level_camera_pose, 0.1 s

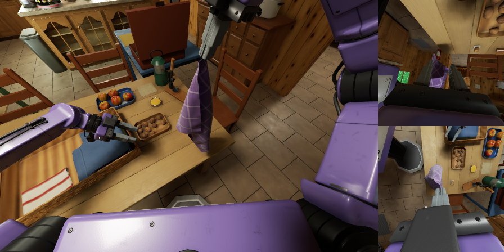R 40 133 289, -26 96 5, -64 -21 74, 2. L -232 452 269, 79 62 4, -6 1 100, 41. Base. Camera 685, 0 82 57, 100 0 0
R510533322474596505436479574002 L442613317579562504494501600041 B500500500

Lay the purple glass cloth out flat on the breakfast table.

R510533323473596506426476563000 L445614317583556505494500600041
